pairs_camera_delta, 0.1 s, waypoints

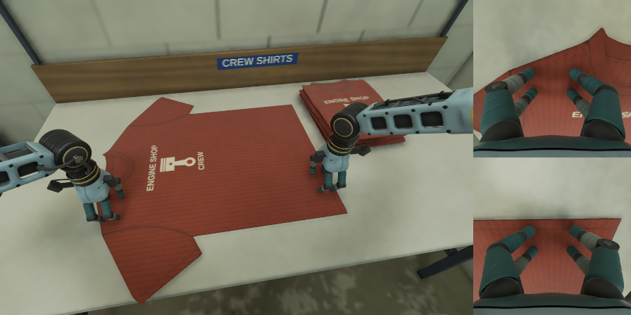R 253 63 679, -1 65 76, 15 75 -65, 49, tips 19 -33 131, 19 32 131, -19 32 131, -19 -32 131. L -336 131 620, 0 66 75, -15 -75 65, 49, tips 19 33 131, 19 -33 131, -19 -33 131, -19 33 131. Base. Head -9 49. Camera 575, 0 -66 -75

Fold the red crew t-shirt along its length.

R: position x=+0 y=+1 z=+2 rotation rx=-0.2 ry=+0.7 rz=+0.1 grip=+1 thumb thumb_x=+0 thumb_y=-1 thumb_z=+0 index index_x=+0 index_y=+0 index_z=+0 middle middle_x=+0 middle_y=+0 middle_z=+0 ring ring_x=+0 ring_y=+0 ring_z=+0 | L: position x=+0 y=+1 z=+1 rotation rx=+0.0 ry=+0.5 rz=+0.5 grip=+1 thumb thumb_x=+0 thumb_y=+0 thumb_z=+0 index index_x=+0 index_y=+0 index_z=+0 middle middle_x=+0 middle_y=+0 middle_z=+0 ring ring_x=+0 ring_y=+0 ring_z=+0 | base forward=+0 left=+0 turn_left=+0.0
